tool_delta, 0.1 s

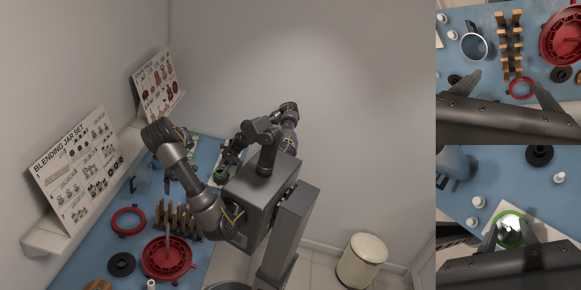R 154 1270 1460, -44 87 -24, -48 0 88, 45. L -75 1093 1129, 0 100 0, -56 0 -83, 110. Base. Camera 1364, 6 60 80, 99 -10 0

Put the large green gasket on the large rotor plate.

R496496507502500498503 L500500500 B500500500
